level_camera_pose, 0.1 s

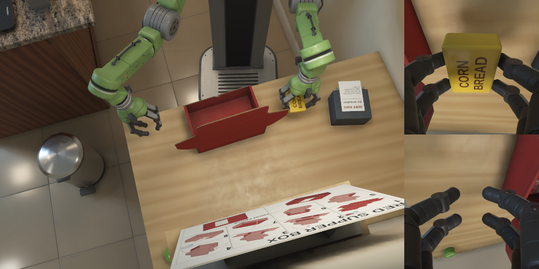R -262 1122 375, 33 92 -21, 90 -25 35, 25, tips 18 -21 147, 18 20 146, -18 21 147, -18 -21 146. L 232 1120 449, -5 99 -14, 99 7 13, 51, tips 19 33 147, 18 -34 146, -18 -33 147, -18 33 146. Base. Camera 1253, -7 95 29, 100 8 0
R434781344533592479590475535025t500500500i500500500m500500500r500500500 L558780362495599486599507513051t500500500i500500500m500500500r500500500 B500500500

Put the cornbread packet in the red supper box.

R434780344533592479590475535025i500500499r500501500 L544780365496599489598506517036t500493499i500511499m500510498r500490498
